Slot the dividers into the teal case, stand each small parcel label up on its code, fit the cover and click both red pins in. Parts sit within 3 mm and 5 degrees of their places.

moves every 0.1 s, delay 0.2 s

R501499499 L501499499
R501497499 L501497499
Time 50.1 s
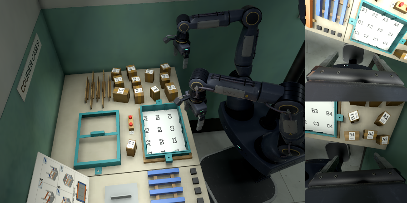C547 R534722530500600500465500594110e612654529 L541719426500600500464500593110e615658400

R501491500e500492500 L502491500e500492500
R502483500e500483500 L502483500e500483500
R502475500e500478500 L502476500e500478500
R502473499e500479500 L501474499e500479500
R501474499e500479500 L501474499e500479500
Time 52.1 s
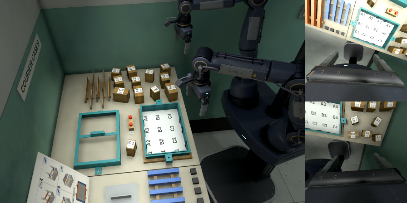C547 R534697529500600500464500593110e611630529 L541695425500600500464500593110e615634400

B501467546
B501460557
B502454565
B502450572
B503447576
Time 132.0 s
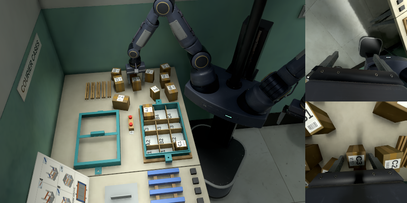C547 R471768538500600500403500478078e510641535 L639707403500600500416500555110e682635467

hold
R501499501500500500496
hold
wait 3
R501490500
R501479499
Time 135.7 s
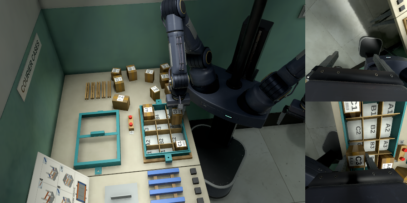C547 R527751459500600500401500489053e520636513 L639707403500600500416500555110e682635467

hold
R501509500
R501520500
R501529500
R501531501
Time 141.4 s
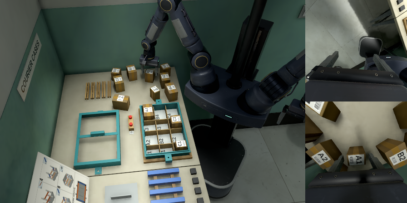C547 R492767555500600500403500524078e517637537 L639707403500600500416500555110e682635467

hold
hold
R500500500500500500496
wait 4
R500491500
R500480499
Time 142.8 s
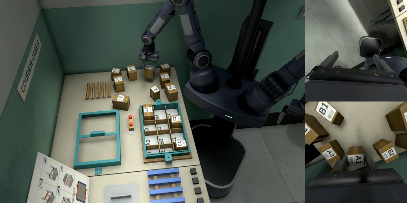C547 R492751551500600500403500524053e540629542 L639707403500600500416500555110e682635467

R502492436500496499500
R502499434499496499500
R503500433499495500500
R503500434499494500500
R503500433499494500500
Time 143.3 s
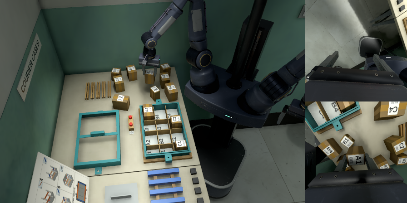C547 R493743520500600501401500517053e541630544 L639707403500600500416500555110e682635467

R503500433499494500500
R503500433499494499500
R503501433499494499500
R503501432499494500500e470511463
R503500435499495500500
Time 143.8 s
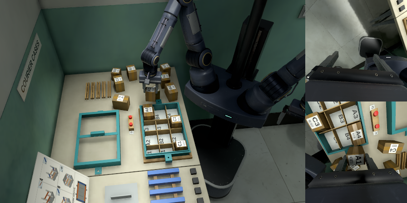C547 R494743484500600501400500506053e525633530 L639707403500600500416500555110e682635467

R503499434499495500500
R504499433499494500500
R503500434500494500500
R503500436500495500500
R503500438499496500500
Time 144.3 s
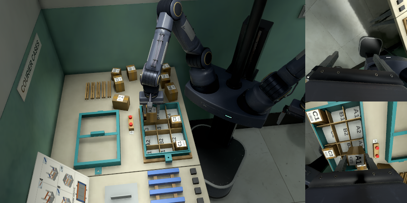C547 R496744449500600501400501495053e513640507 L639707403500600500416500555110e682635467

R503505444499497500500
R502512454499498500500
R501517474
R500516490
R499510499
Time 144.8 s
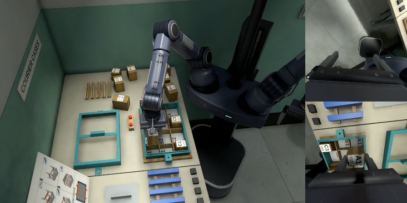C547 R497747419501600501401501489053e511652486 L639707403500600500416500555110e682635467

R500504502
hold
hold
hold
hold
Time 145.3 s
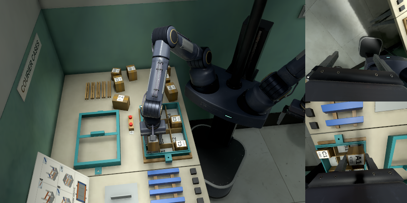C547 R497751418501600500401501489053e510653484 L639707403500600500416500555110e682635467

hold
R500498502
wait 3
R500509501500499500500
R500520501
R500529501
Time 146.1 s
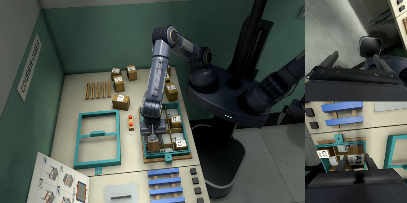C547 R497752418501600500401501489053e510653484 L639707403500600500416500555110e682635467

R500531501
R500524502
R500514502500500500510
R501507501500500500505
hold
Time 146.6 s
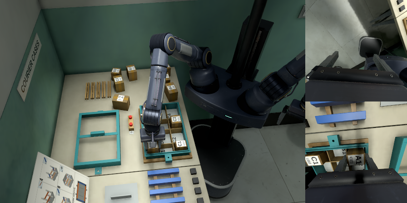C547 R497766419501600501401501488053e508659480 L639707403500600500416500555110e682635467

hold
hold
hold
hold
hold
hold
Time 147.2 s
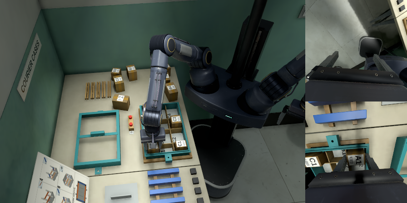C547 R497766418501600500401501489058e508659479 L639707403500600500416500555110e682635467

hold
R500490501
R499481502
R497472508
R493469518500499500500
R486479534500498500500
R479491550500498500520
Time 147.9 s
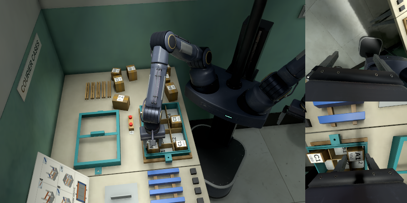C547 R496758420501600500401501488058e509654485 L639707403500600500416500555110e682635467

R475498559500498500500
R473498562500498500500
R473499563500497500500
R473499563500497500500
R473498564500497500500
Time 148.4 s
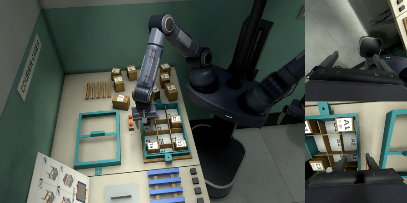C547 R484754448500600500401500484073e507645507 L639707403500600500416500555110e682635467

R473498563500497500500
R473499561500496500500
R473499563501496500500
R474498562501497501500
R473498563500497501500
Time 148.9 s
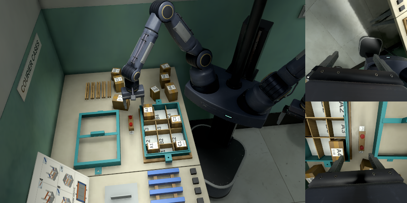C547 R469753481501600499402501478078e508642525 L639707403500600500416500555110e682635467

R472498564500497500500
R473498563500497500500
R474499562500497500500
R474499562500497501500
R476502556
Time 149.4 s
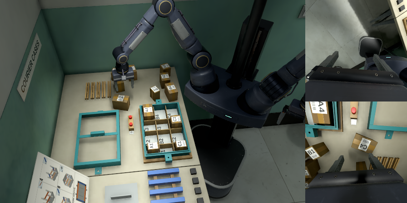C547 R454753514501600499404500473078e509642536 L639707403500600500416500555110e682635467

R480505547501498500500
R488510530
R495513512
R499510503
R500504501
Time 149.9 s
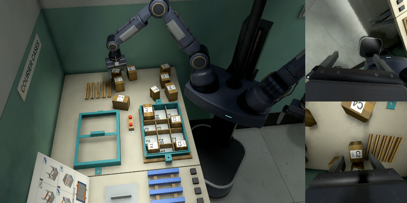C547 R444756538501600500405501470078e504648541 L639707403500600500416500555110e682635467

hold
hold
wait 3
R502499499
hold
hold
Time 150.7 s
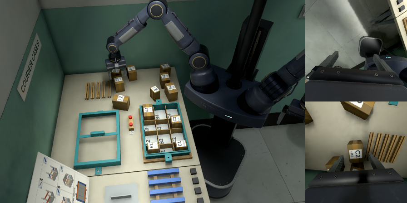C547 R444758538500600500405501470078e503648541 L639707403500600500416500555110e682635467

hold
R501504500
R502510499
R502517499
R502520500
R501518500
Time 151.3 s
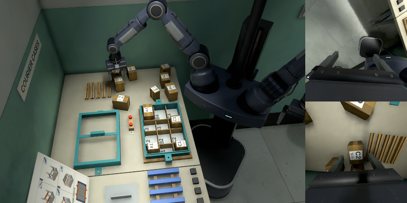C547 R444761538500600500405501470078e501650540 L639707403500600500416500555110e682635467

R501511500
R501505500
R501501501
hold
R501499500500500501473
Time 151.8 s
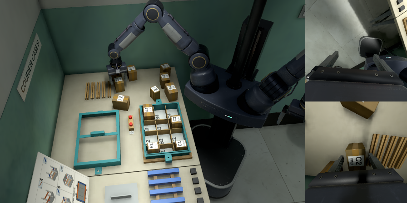C547 R445768538501600500405501470078e498653541 L639707403500600500416500555110e682635467

R501499500
hold
hold
hold
hold
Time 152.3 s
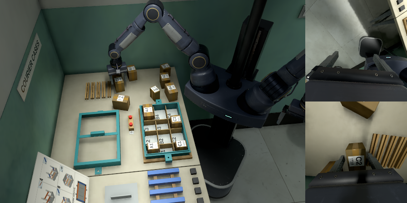C547 R445768538500600500405500470058e499652541 L639707403500600500416500555110e682635467

R501499500500500500496
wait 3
R501491500
R501481501
R501464500
R502451499
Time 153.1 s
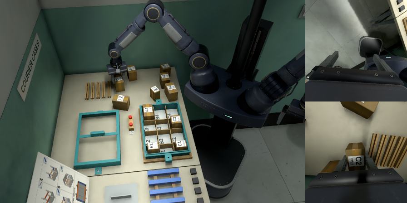C547 R445764538500600500405500470053e501651541 L639707403500600500416500555110e682635467

R505443495
R511444488
R522459475500501500500
R532475463500502499500
R539489456500503499500
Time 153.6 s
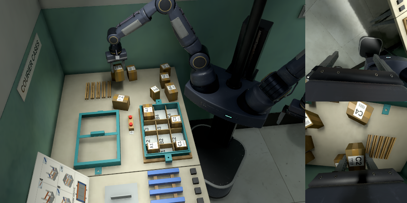C547 R449739532499600500405499470053e516639539 L639707403500600500416500555110e682635467

R541496453
R543499451499502500500
R542500452499503500500
R542500453500504500500
R542499452500504500500
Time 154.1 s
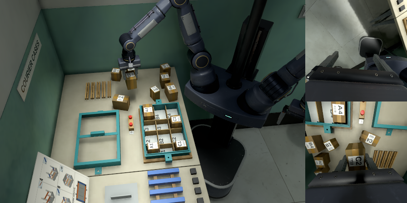C547 R471736507500600500403500475053e527633538 L639707403500600500416500555110e682635467

R543499451500503499500
R541499453500503499500
R542500451499504500500
R543499451499504500500
R543499452500503499500e482506483
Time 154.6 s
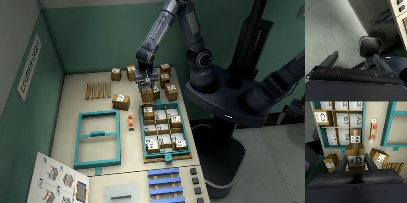C547 R493736481499600500402499481053e527632535 L639707403500600500416500555110e682635467

R542499452500503499500e479508477
R542500452499504500500
R542500452499503500500
R542503452500503500500
R539508456
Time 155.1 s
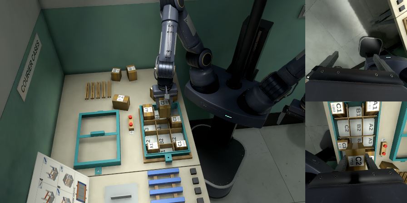C547 R515736455499600500401500486053e517636521 L639707403500600500416500555110e682635467

R530522467
R520533478499501500500
R509531490
R503521498
R500510501
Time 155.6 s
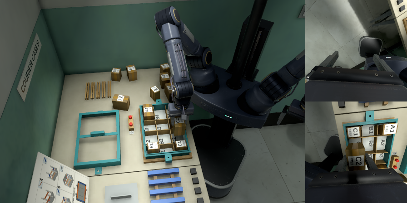C547 R529748439499600501401500489053e513643500 L639707403500600500416500555110e682635467

R500504501
hold
hold
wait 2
R500499502
R499499503
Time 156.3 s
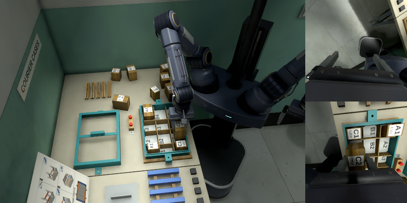C547 R529751439500600500401500489053e512644498 L639707403500600500416500555110e682635467

hold
hold
hold
R501509501500499500500
R501519501
R500528500500499500500
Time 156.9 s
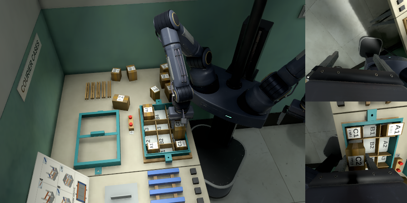C547 R529752439499600500401499489053e512645497 L639707403500600500416500555110e682635467

R500531501e492516480
R501525501
R500516502500500500510
R500507501500500500505
hold
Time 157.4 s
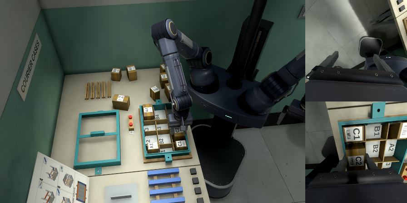C547 R529766439500600501401500488053e509651489 L639707403500600500416500555110e682635467

hold
hold
hold
hold
hold
